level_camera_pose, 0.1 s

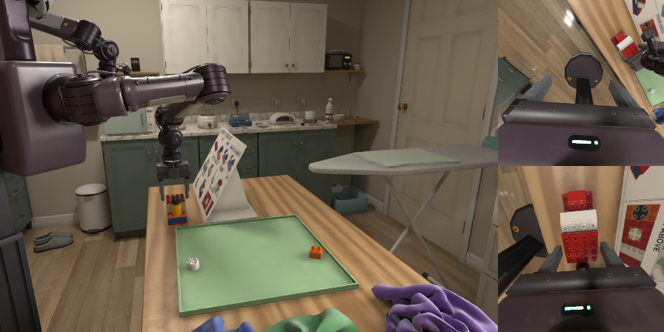R -267 416 1119, 0 100 0, 96 0 27, 73. L -488 128 1210, 0 100 0, 87 0 -49, 110. Base. Camera 497, 0 27 96, 100 1 0
R433604530500600500596500527073 L378532552500600500587500451110 B500500500

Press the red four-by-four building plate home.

R433601530
